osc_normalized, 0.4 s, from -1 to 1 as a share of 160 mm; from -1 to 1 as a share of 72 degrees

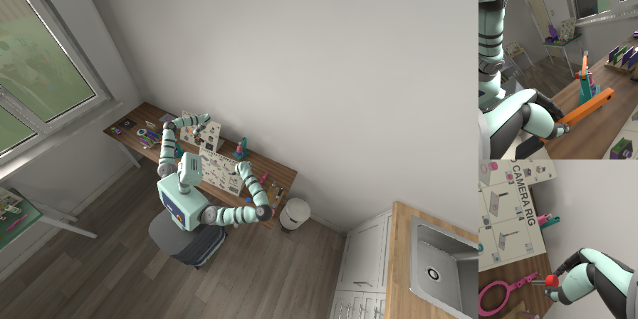R 500 -181 311, 19 -28 -94, 83 55 0, 11, tips 13 23 104, 13 54 105, 6 38 53. L 499 418 242, 7 34 -94, 100 4 9, 7, tips 12 -29 105, 17 -48 106, 3 -50 105. Base. Camera -54 -542 1370, 44 37 -82, 66 -75 2

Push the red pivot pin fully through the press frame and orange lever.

[-0.001, -0.009, -0.001, 0.000, 0.000, 0.000, 1.00, 0.000, 0.000, 0.000, 0.000, 0.000, 0.000, 0.000, 0.000, 0.000, 0.001, -0.009, 0.003, 0.002, 0.000, 0.000, 1.00, 0.000, 0.000, 0.000, 0.000, 0.000, 0.000, 0.000, 0.000, 0.000, 0.143, -0.502, 0.084]
